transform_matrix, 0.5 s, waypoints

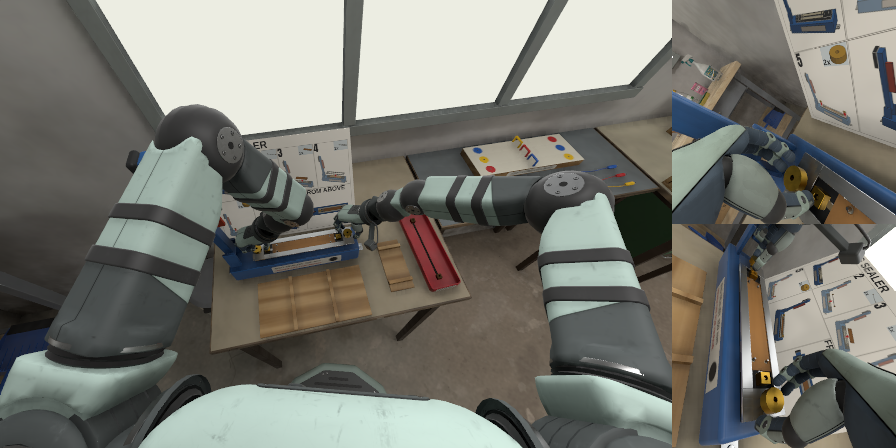R 520 -3 106, -1 0 -100, 48 88 0, 33, tips 12 16 104, 20 62 105, 5 62 105, -9 34 52. L 455 240 108, 0 0 -100, 0 -100 0, 33, tips 13 -16 104, 20 -62 105, 5 -62 105, -8 -33 53. Base. Head 4 57. Camera 125 3 756, 54 4 -84, 7 -100 0
right matrix: -0.877 0.481 -0.009 0.520 0.481 0.877 0.004 -0.003 0.009 -0.001 -1.000 0.106; gripper: 0.033; thumb: 0.012 0.016 0.104; index: 0.020 0.062 0.105; middle: 0.005 0.062 0.105; ring: -0.009 0.034 0.052
left matrix: 1.000 -0.005 0.002 0.455 -0.005 -1.000 0.002 0.240 0.002 -0.002 -1.000 0.108; gripper: 0.033; thumb: 0.013 -0.016 0.104; index: 0.020 -0.062 0.105; middle: 0.005 -0.062 0.105; ring: -0.008 -0.033 0.053
base: 0.000 0.000 0.000
head: 0.069 0.994

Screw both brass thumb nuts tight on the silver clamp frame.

right matrix: -0.848 -0.530 -0.005 0.522 -0.530 0.848 -0.002 -0.003 0.006 0.001 -1.000 0.104; gripper: 0.021; thumb: 0.012 0.024 0.104; index: 0.020 0.055 0.105; middle: 0.005 0.055 0.105; ring: -0.009 0.034 0.054
left matrix: 0.505 0.863 0.000 0.455 0.863 -0.505 0.008 0.242 0.007 -0.004 -1.000 0.106; gripper: 0.020; thumb: 0.013 -0.024 0.104; index: 0.020 -0.054 0.105; middle: 0.005 -0.054 0.105; ring: -0.008 -0.033 0.056
